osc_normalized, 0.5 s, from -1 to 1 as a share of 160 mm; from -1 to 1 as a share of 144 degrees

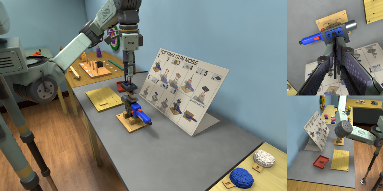R 546 -178 252, 2 5 -100, 34 94 5, 4. Base. Camera 261 -691 476, 49 72 -49, 83 -56 0

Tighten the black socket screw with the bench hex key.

[-0.025, -0.042, 0.000, 0.000, 0.000, -0.157, 1.00, 0.000, 0.000, 0.000]
